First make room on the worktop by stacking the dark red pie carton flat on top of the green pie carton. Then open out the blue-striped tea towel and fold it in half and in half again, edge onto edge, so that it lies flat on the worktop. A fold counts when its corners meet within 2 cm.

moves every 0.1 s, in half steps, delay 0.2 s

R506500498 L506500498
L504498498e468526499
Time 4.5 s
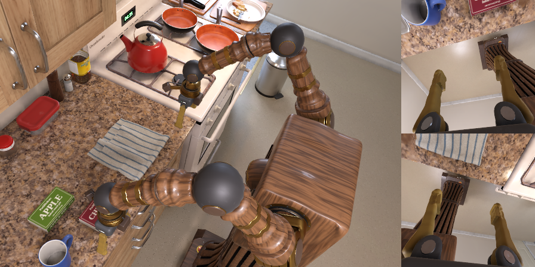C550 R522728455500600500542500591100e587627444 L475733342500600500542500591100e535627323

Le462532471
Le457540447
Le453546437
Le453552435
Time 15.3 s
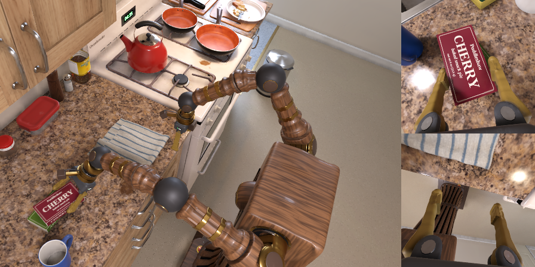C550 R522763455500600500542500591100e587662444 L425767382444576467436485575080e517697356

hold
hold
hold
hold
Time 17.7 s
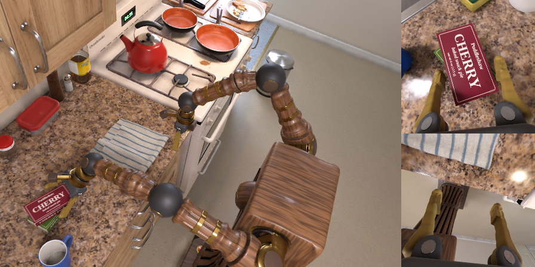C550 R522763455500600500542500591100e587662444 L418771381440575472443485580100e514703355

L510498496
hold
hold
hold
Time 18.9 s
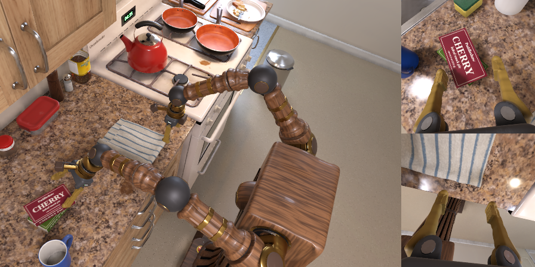C550 R512762460497600501542500591079e582667447 L422761386438574475448485584092e517693354

R443494533510496526500 L535494569494548504500
R443494533510496526495 L535496571494548504494
R440494531510496526500 L535498569494548504500
R440494531510498528495 L535498569494548504493
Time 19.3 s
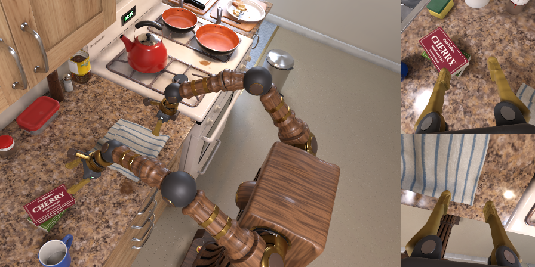C550 R500761467483598507540500592069e579670448 L428760398432572490473488595078e521688355

R442494531510498528500 L535496569494548504500e482534506
R442494531510498526496 L535496569494548504493e478538502
R442494531510496526500 L537496569494548504500
R442494529510496526495 L537498569494548504494
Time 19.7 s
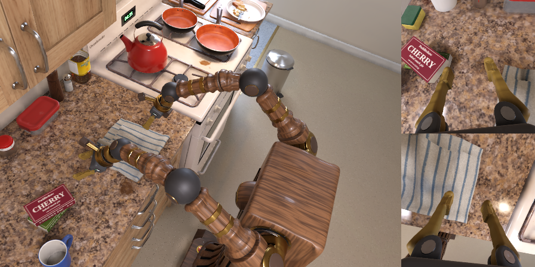C550 R488761473466593513538501592056e576672449 L433760412430571509505492600062e523685356

R442494531510498526500 L539498569494548504500
R442494531512498526493 L537500569494548504492
R442502531510498524500 L529504568494544504500
R440510531510498522491 L519514564496540504490
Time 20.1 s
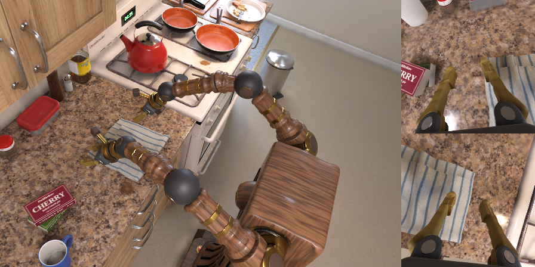C550 R478760478454587517536501593050e573677450 L438759423433570524530496595052e523686356

R436532531506498516500 L495534556496530502500
R434550529504498512496 L473550544498518502496
R446554523 L466554529
R466544517 L474542514
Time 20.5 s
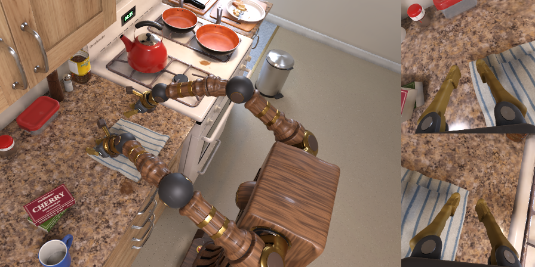C550 R465763485443579522535500594031e568685452 L439763436440570538554500584031e519692356

R488522508 L492522504502502502500
hold
hold
hold
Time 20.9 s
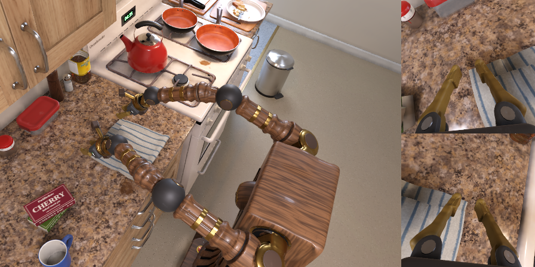C550 R458771489441578522535500594030e562698455 L433770439441570540556500583031e515706360

hold
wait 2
R508496494
hold
hold
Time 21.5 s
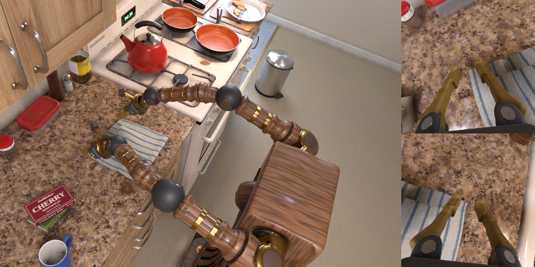C550 R458771489441578522535500594030e562699455 L433771439441570540556500583031e515707360

hold
R508514494 L514510496
R508530494 L514526496
R508542494 L512538496500500502500
R506540496 L512538498
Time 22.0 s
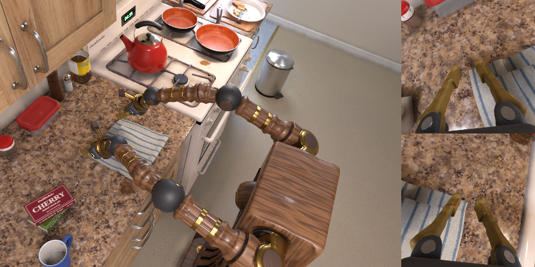C550 R458772488441578522535500594030e562699455 L433772439441570540556500583031e515707360

R508534496 L514530496
R508524494 L516520496
R508512494 L516510494
R510508494
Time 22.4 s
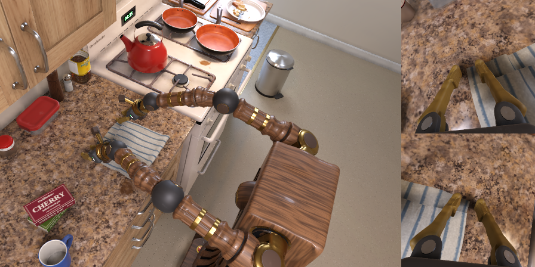C550 R457778489441578522535500594030e560703455 L433778440441570540556500583031e515712362

hold
hold
R510508494500500496470 L516506494498500502470
hold
hold
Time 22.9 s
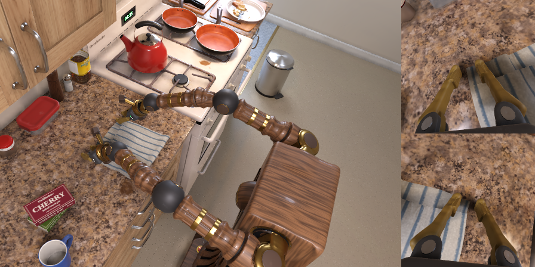C550 R457779489440577522535500594030e560704456 L433779440440569540556500583030e515712362

R512506494
hold
hold
hold
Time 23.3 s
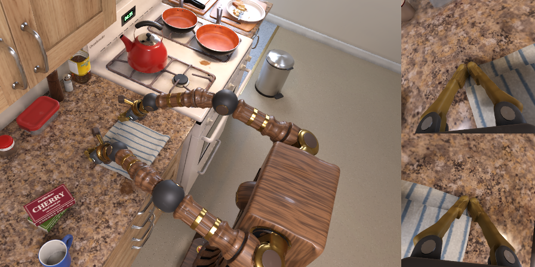C550 R457780489441578522535500594001e560705455 L433779440440569540555500583002e515712363

hold
R512488494500498504500 L518488494502502500500
R514468494502496510500 L522468494504504502500
R518434494502494520500 L528434494508508506500e492484478
R520402494502490526500 L536400493512510508500e495458468
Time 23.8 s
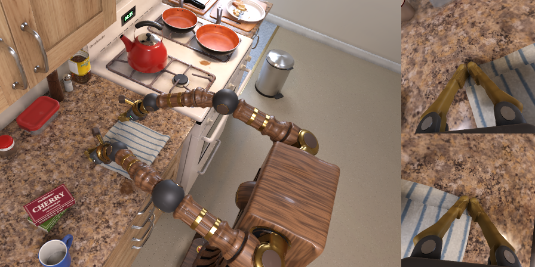C550 R457779489440577522535500594001e560704455 L433779439440569540556500583001e515712362

R526380494502488530500 L542378491514512510500e497444460
R528372492502486530500 L544372491514514508500
R530368490498486526500 L546370493514516508500
R534366487496486520500 L548368491514516506500
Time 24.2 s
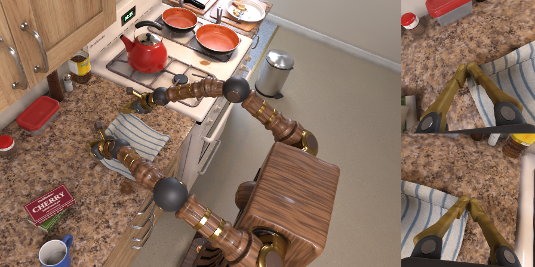C550 R460765488430568520530503595001e567690457 L436765439440565547559497580001e516698357

R536366487494484516500 L548368491514516504500
R538366487494482514500 L548368491514516504500
R538368487494482512500 L546370491514516504500e477506438
R540368487494482512500 L546370493514518504500
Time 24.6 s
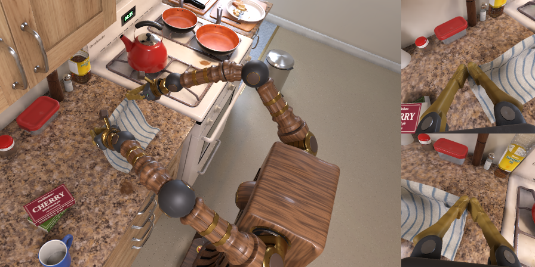C550 R465742487420558513522508597001e580676464 L442742437443558558567492574001e520683346

R540368487494484512500 L544370491514518504500
R538368487494484514500 L542368491514518504500
R536368487494482514500 L540368493514518506500
R532366489496480518500 L536368495516518508500
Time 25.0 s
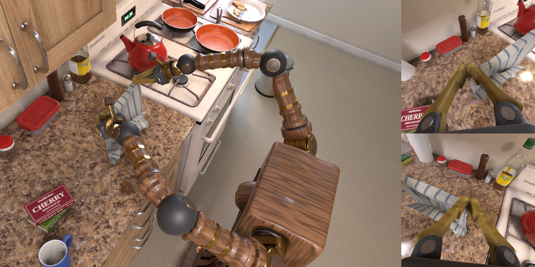C550 R471719485415552503511513599001e595669473 L449719436448552568574488566001e520678333

R524366494498480520500 L528368498516518510500
R518370496498482522500 L522370500518518514500
R502378502500486526500 L506378506520512520500e474536528
R486388508504492528500 L488388512522506524500
